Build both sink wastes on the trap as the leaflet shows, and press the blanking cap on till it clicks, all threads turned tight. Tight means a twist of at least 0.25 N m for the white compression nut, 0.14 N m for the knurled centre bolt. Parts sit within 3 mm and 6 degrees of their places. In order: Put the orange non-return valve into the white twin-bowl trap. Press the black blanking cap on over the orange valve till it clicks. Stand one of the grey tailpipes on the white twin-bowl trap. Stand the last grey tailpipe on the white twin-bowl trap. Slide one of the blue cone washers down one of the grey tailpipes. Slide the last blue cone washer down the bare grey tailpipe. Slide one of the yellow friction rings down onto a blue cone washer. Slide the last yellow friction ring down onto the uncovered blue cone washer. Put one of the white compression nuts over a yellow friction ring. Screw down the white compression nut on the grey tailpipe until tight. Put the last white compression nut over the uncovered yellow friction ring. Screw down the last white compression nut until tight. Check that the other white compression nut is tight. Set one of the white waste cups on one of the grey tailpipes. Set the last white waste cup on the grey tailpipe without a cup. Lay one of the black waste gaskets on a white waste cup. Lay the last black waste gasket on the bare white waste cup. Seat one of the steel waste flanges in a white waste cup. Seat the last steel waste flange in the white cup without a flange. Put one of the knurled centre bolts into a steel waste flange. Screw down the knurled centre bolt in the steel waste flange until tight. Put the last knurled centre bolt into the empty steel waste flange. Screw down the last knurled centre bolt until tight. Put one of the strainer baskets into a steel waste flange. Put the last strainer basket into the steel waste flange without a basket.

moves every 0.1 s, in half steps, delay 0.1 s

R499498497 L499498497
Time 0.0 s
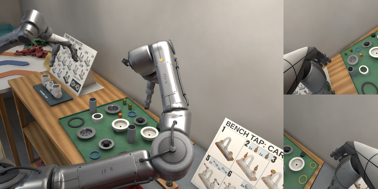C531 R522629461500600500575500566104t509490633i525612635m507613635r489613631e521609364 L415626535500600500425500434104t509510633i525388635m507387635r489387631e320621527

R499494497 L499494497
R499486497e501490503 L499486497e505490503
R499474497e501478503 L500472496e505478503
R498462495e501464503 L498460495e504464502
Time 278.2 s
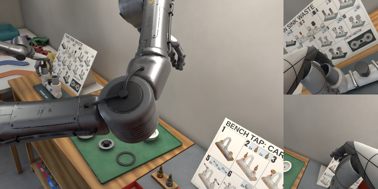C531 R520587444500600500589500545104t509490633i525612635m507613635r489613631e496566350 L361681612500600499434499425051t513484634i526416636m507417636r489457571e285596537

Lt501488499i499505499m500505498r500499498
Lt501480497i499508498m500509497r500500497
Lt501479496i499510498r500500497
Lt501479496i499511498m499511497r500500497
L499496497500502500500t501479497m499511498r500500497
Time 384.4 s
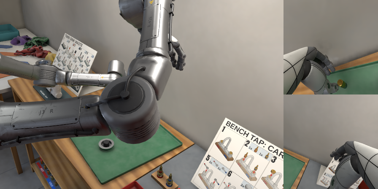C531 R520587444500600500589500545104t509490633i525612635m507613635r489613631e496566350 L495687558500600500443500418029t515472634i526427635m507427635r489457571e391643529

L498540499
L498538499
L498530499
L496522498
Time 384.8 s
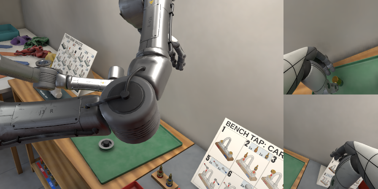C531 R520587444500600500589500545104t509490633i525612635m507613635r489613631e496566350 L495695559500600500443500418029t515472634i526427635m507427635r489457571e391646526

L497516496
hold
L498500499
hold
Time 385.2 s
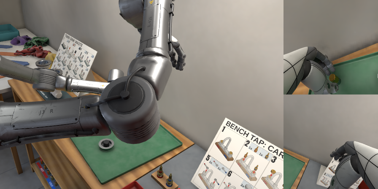C531 R520587444500600500589500545104t509490633i525612635m507613635r489613631e496566350 L495698559500600500443500418029t515472634i526427635m507427635r489457571e391647525

Lt501495500i500503500m500504500
Lt501494500i500504500m500505500
Lt501494500i500505500m500505500
Lt501495500i500505500m500506500
Lt501495500i500505500m500505500
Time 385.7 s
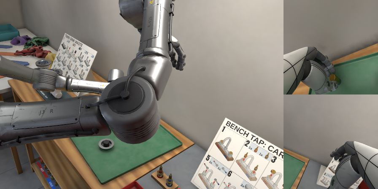C531 R520587444500600500589500545104t509490633i525612635m507613635r489613631e496566350 L495698559500600500443500418019t516466635i526431635m507432636r489457571e391647525

Lt500498500i500505500m500506500
Lt500500499i500505500m500501499
Li500505500m500500499
Lt501493498i500501499m500503498
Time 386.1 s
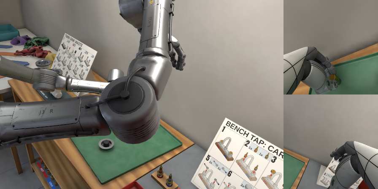C531 R520587444500600500589500545104t509490633i525612635m507613635r489613631e496566350 L495698559500600500443500418014t516466635i526436636m507436636r489457571e391647525

Lt501487497i499502498m500506498r500500497
Lt501489498i499501499m500505499
Lt501490498i499504499m499505499r500500497
Lt501490498m499506498r500500497
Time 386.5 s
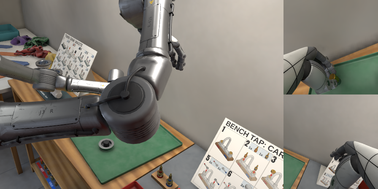C531 R520587444500600500589500545104t509490633i525612635m507613635r489613631e496566350 L495698558500600500443500418012t516464634i526435635m507436636r489457569e391647525

Lt501490497i499505498r500500497
Lt501490497r500500497
Lt501489497r500499497
hold
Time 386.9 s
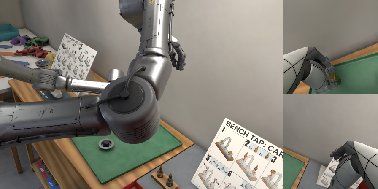C531 R520587444500600500589500545104t509490633i525612635m507613635r489613631e496566350 L495698559500600500443500418012t516464634i526436635m507436636r489457565e391647525

L498492499t501489497m500506497r500499497
L498480499t501489497r500499497
L498460499t501489497
L496442500t501489497r500499498
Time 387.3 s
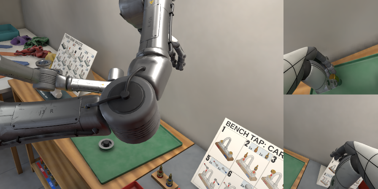C531 R520587444500600500589500545104t509490633i525612635m507613635r489613631e496566350 L495696559500600500443500418011t516464635i526436635m507436635r489455561e391647525

L489426503t501488496m500507497r500498499e498472524
L482410508t501487496i499506498
L473398515500498500500t501486496m500508497
L463396521498496499500t501487496
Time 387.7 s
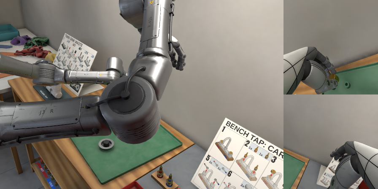C531 R520587444500600500589500545104t509490633i525612635m507613635r489613631e496566350 L493680560501600501444501417011t516463634i526436635m507436635r489453560e389642530

L455400528500496500500t501487496
L446404532499494502500t501487496
L438410534499494502500t501487496e471462537
L430416537499494502500t501487496e464464537
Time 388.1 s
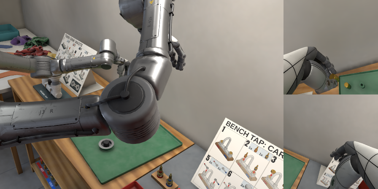C531 R520587444500600500589500545104t509490633i525612635m507613635r489613631e496566350 L483659566501600500447501415011t516463634i526436635m507436636r489453560e384636537

L424424538499492502500t501487496m499508496e458468534
L419430540499490502500t501487496
L414434540499490502500t501487496
L410442540499492502500t501487496
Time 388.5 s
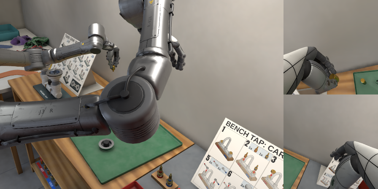C531 R520587444500600500589500545104t509490633i525612635m507613635r489613631e496566350 L468644574501600501452501412011t516463634i526436635m507437635r489453560e374630545

L405456539499490502500t501487496
L398470540499490502500t500487496
L396482541499488502500t500487496
L394492540499488502500t500487496
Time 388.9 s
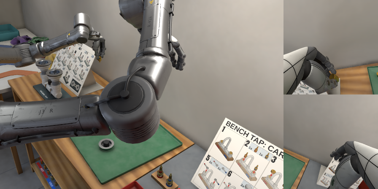C531 R520587444500600500589500545104t509490633i525612635m507613635r489613631e496566350 L448636583501600500458501409011t516463634i526436635m507437635r489453560e359627550

L395500538499488502500t500487496e413494505
L394506535500488500500t500487496e410494501
L394508535502488501500t500487496
L394512535501488503500t500487496
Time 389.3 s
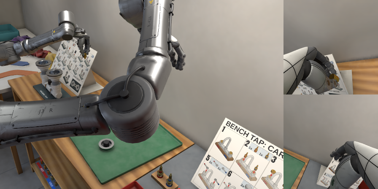C531 R520587444500600500589500545104t509490633i525612635m507613635r489613631e496566350 L426637591501600500466501406011t516463634i526436635m507437635r489453560e340626551

L396512536499488502500t500487496
L396514536499486502500t500487496
L395514534501486503500t500487496
L396514532501488503500t500487496
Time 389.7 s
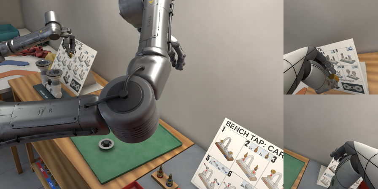C531 R520587444500600500589500545104t509490633i525612635m507613635r489613631e496566350 L404640600501600500474500403011t516463634i526436635m507437635r489453560e322627548

L394514531502488501500t500487496
L394514531500488500500t500487496
L396514527499488502500t500487496
L399514527501488503500t500487496
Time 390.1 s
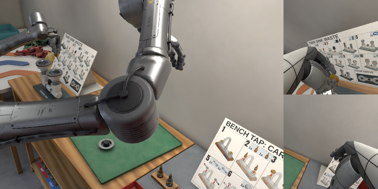C531 R520586444500600500589500545104t509490633i525612635m507613635r489613631e496566350 L382644607501600500483500402011t516463634i526436635m507437635r489453560e307628541

L406514522501488503500t500487496
L421514516502490501500t500487496
L442516509502492501500t500487496
L469520503t500487496m500508496
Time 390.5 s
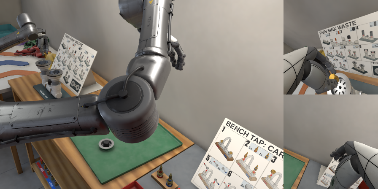C531 R520586444500600500589500545104t509490633i525612635m507613635r489613631e496566350 L363647611501600500490500400011t516463634i526436635m507437635r489453560e297631535

L487516499t500487496
Lt500487496
Lt500487496
Lt500487496i499505499
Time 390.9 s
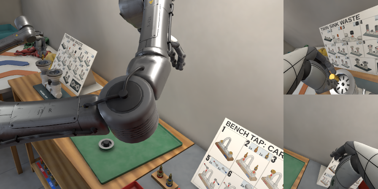C531 R520587444500600500589500545104t509490633i525612635m507613635r489613631e496566350 L361650612500600500491500400011t516463634i526436635m507437635r489453560e295632532

Lt500487496
Lt500487496m499509496
Lt500487496
L500496496t500487496
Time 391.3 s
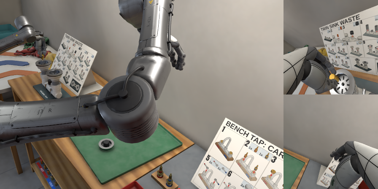C531 R520587444500600500589500545104t509490633i525612635m507613635r489613631e496566350 L361650612500600500491500400011t516463634i526436635m507437635r489453560e295632532

L501496494t500487496
Lt499487496
Lt499487496
Lt499487496
Lt499487496
L498500499t499487496
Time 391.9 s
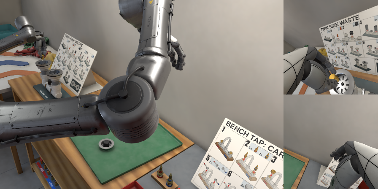C531 R520587444500600500589500545104t509490633i525612635m507613635r489613631e496566350 L361650612500600500491500400011t516463634i526436635m507437635r489453560e295632532

L498502499t499487496
L496506498t499487496i499506498
L497508496t499487496
L499508497t499487496
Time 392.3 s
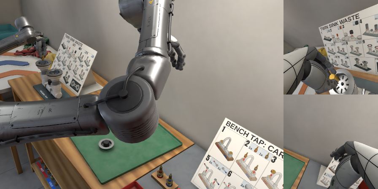C531 R520587444500600500589500545104t509490633i525612635m507613635r489613631e496566350 L361652612500600500491500400011t516463634i526436635m507437635r489453560e295633532

L499506497t499487496
L499506497t499487496
L499508497t499487496
L499508497t499487496
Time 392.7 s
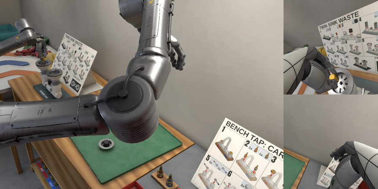C531 R520587444500600500589500545104t509490633i525612635m507613635r489613631e496566350 L361654612500600500491500400011t516463634i526436635m507437635r489453560e295634531

L497508496t499487496
L497508496t499487496e500498500
L499508497t499487496
L499506497t499487496
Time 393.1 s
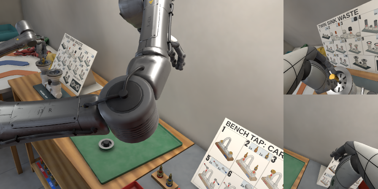C531 R520586444500600500589500545104t509490633i525612635m507613635r489613631e496566350 L361656612500600500491500400011t516463634i526436635m507437635r489453560e295635531

L500508496t499487496
L497508496t499487496
L497508496t499487496
L499508497t499487496
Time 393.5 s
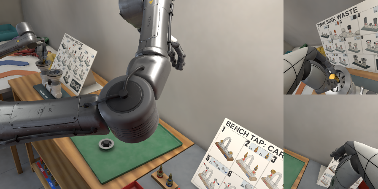C531 R520587444500600500589500545104t509490633i525612635m507613635r489613631e496566350 L361658612500600500491500400011t516463634i526436635m507437635r489453560e294635530

L499508497t499487496
L499506497t499487496
L499506497t499487496
Lt499487496i499505498
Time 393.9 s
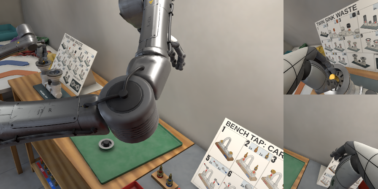C531 R520587444500600500589500545104t509490633i525612635m507613635r489613631e496566350 L361661612500600500491500400011t516464635i526437635m507437635r489453560e294636529

L499498497t499487496
Lt499487496
Lt499487496
Lt499487496i499504499
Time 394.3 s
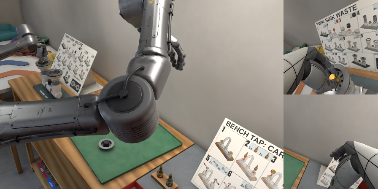C531 R520587444500600500589500545104t509490633i525612635m507613635r489613631e496566350 L361661612500600500491500400011t516464634i526437635m507437635r489453560e295637529

Lt499487496
Lt499487496
Lt499486496
L499498497500514500500t499485495i499505498
L497498496500532500500t499485495
L497498496500558500500t499485495
L499498497500580500500t499486496
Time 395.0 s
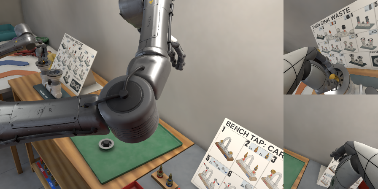C531 R520587444500600500589500545104t509490633i525612635m507613635r489613631e496566350 L361661612500600500476500403011t516464634i526436635m507437635r489453560e293635529

L498498499500592500500t499486496
L496498498499594497500t499486496
L497498496499594497500t499486496e503456524
L499498497501594498500t499486496
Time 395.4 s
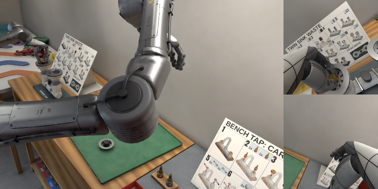C531 R520586444500600500589500545104t509490633i525612635m507613635r489613631e496566350 L361661612500600500422500438011t516464634i526436635m507437635r489453560e286626530

L499498497500596500500t499486496m499509496
L499498497500596500500t499486496
L499498497498596499500t499486496
L499498497498594499500t499486496m500509496
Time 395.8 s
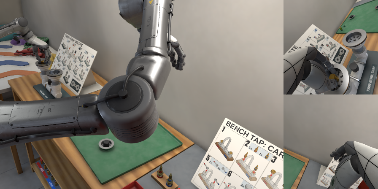C531 R520587444500600500589500545104t509490633i525612635m507613635r489613631e496566350 L361661612500600500400500502011t516464634i526436635m506438635r489453560e293618538

L499498497499590502500t498486496
L499498497499584502500t498486496
L497496496499560502500t498486496
L497496496499526502500t498486496
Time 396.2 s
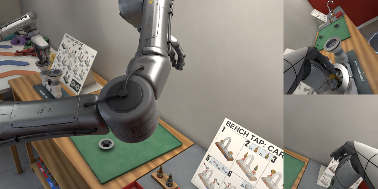C531 R520587444500600500589500545104t509490633i525612635m507613635r489613631e496566350 L361661612501600500420501561011t516464635i526436635m506438635r489453560e311613549

Lt498486495
Lt498486496
Lt498486496
Lt498486496
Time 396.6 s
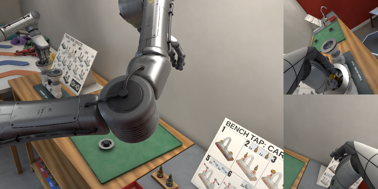C531 R520586444500600500589500545104t509490633i525612635m507613635r489613631e496566350 L361661612500600499424501565011t516464635i526436635m506437635r489453560e315612550

Lt499491497i499504499m500506497
Lt500498500i500501500m500501500
L497498496500498500500t500501500i500499500m500499500e502494501
L499496497500494500500e497488501
L499496497500482500500t500501500i500499500m500499500e485490499
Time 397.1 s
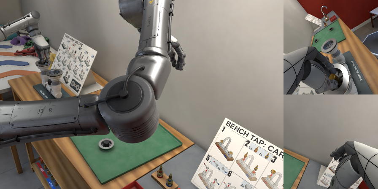C531 R520587444500600500589500545104t509490633i525612635m507613635r489613631e496566350 L361661612500600499423500564013t516465635i526435635m506436635r489453560e315611550

L502496496500458500500i500499500
L500498496500434500500t499504500i500496500m500496500
L497498496503416499500t499504499e413522455
L496496495503406499500
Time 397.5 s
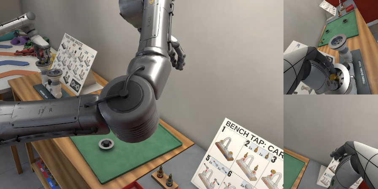C531 R520587444500600500589500545104t509490633i525612635m507613635r489613631e496566350 L361661612499600499406499534019t516468635i526432635m506434635r489453560e305610547

L498496495501402498500m500498500r500502505
L500496496502402496500r500503507
L500498496502400496500t500499500r500503507e441510454
L500498496504402497500m501499500r500501506
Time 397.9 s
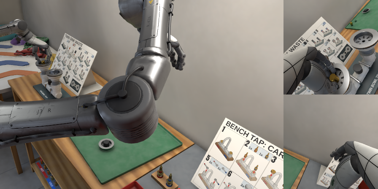C531 R520586444500600500589500545104t509490633i525612635m507613635r489613631e496566350 L361661612499600499406499465023t515470634i526430635m506431635r489456566e288612536

L502496496504402497500e482532474
L502496496503402499500r500500503
L502498496503402499500
L501498498503400499500
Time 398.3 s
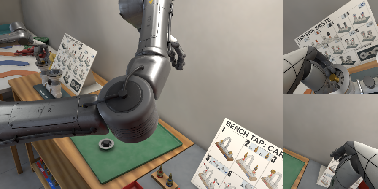C531 R520586444500600500589500545104t509490633i525612635m507613635r489613631e496566350 L361660612500600499452499412022t515469634i526430635m507430635r489456571e283618530

L501498498502400501500
L499496497502404501500t500498500i500502500m500502500
L499496497502414501500t501496500i500504500m500505500
L499496497501428503500t501496500i500504500
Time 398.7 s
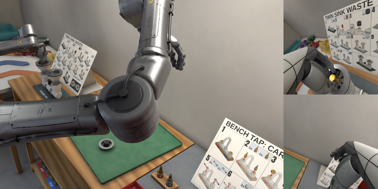C531 R520587444500600500589500545104t509490633i525612635m507613635r489613631e496566350 L361661612501600500519500402021t516468634i526431635m507431635r489456571e292626534

L499496497501454503500t500499500i499505500m500505500
L499496497499478502500t500501500i499505500m500505500
L497498496499494502500i500505500m500505500
L499498497499502502500i500503500m499500500
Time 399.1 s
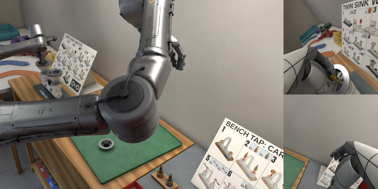C531 R520587444500600500589500545104t509490633i525612635m507613635r489613631e496566350 L361660612501600500546500411015t516468634i525437636m507436636r489456571e301629538

L500498496500510500500t501494499i500502499m499502498
L500496496500520500500t501488497i499503498m499504497r500500497
L500496496500540500500t501489497i499504498m500505498e466482488
L499496497500560500500t501491497i499505498m500505498r500500497
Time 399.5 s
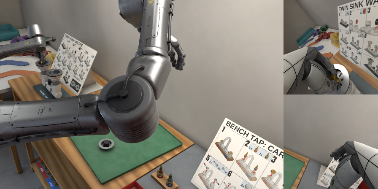C531 R520587444500600500589500545104t509490633i525612635m507613635r489613631e496566350 L361661612500600500537500407012t516465634i526438635m506437635r489456570e300629537

L497496496501580498500t500490497m500506498r500500497
L497496496501594498500t500489497i499506498m500507497r500500497
L497496496501600498500t501487496r500500497
L499496497501600498500t501487496m500507497r500499497
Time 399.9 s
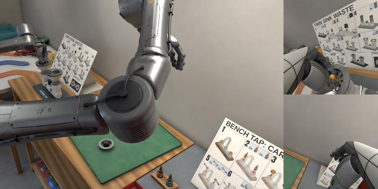C531 R520586444500600500589500545104t509490633i525612635m507613635r489613631e496566350 L361661612499600499478499403011t516465634i526438635m506437635r489456566e288623532

L499496497501598498500t500487496i498506498r500499497
L498496499501598498500t500487496r500499497
L496496498499600497500t500487496e516464525
L496496498499600497500t500487496r500499498
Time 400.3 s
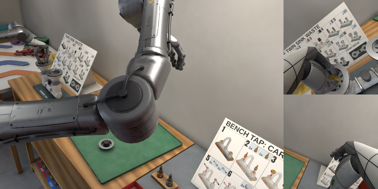C531 R520586444500600500589500545104t509490633i525612635m507613635r489613631e496566350 L361661612499600500419499441011t516465634i525438635m507437635r489455562e282613532

L498496499499600497500t500488497
L498496499500600500500t500488497r500498499
L498496499500600500500t500488496
L498496499500598500500t500488496
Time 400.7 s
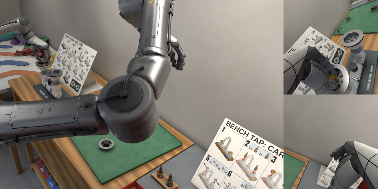C531 R520586444500600500589500545104t509490633i525612635m507613635r489613631e496566350 L361661612500600500400500509011t516464634i525438635m507437635r489453560e292610540

L500496500497592501500t500488496
L500496500499576502500t500488497
L498494499499544502500t500488497
Lt499489497
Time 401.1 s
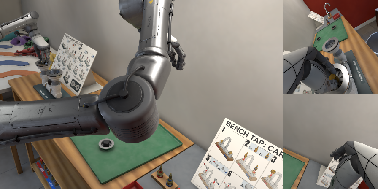C531 R520587444500600500589500545104t509490633i525612635m507613635r489613631e496566350 L361661612501600500423501563011t516464634i526437635m507437635r489453560e312609550

Lt499489497
Lt499489497m500508497
L499498497500500500500t499489496
Lt499489496
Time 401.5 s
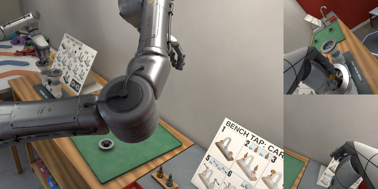C531 R520586444500600500589500545104t509490633i525612635m507613635r489613631e496566350 L361661612500600499424501565011t516464634i526437635m507437635r489453560e315609551

Lt499489496
L499496497t499488497
Lt499491497i499505498m499506497
Lt500497499i500502499m500502499
L501496498502498501500t500501500i500499500m500499500
L501496498502492501500
L499496497500486500500t500501500i499499500m500499500
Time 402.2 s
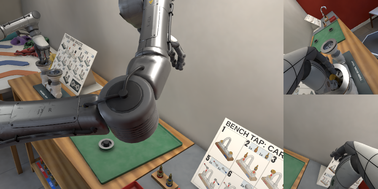C531 R520587444500600500589500545104t509490633i525612635m507613635r489613631e496566350 L361661612500600500424500565013t516465634i526437635m507436635r489453560e315609551

L499496497500464500500m500499500
L497498496500438500500t500503500i500498500m500497500
L496498495500418500500t499503500i500497500m500497500
L497496494501406498500m500497500
